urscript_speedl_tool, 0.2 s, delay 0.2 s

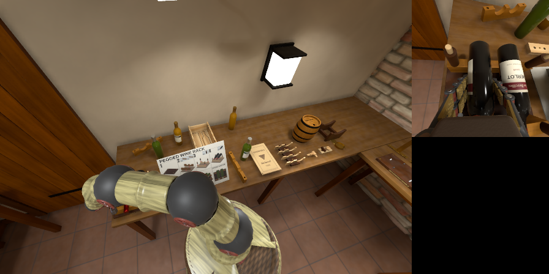R -487 979 399, 3 85 53, 94 -21 28, 58. Base. Camera 1866, 0 76 65, 100 -1 0

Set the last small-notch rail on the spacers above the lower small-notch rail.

speedl(in_tool([-0.001, 0.001, -0.002, 0.00, 0.00, 0.00]), a=5)
rq_move(125)
set_base([0.000, 0.000, 0.00])
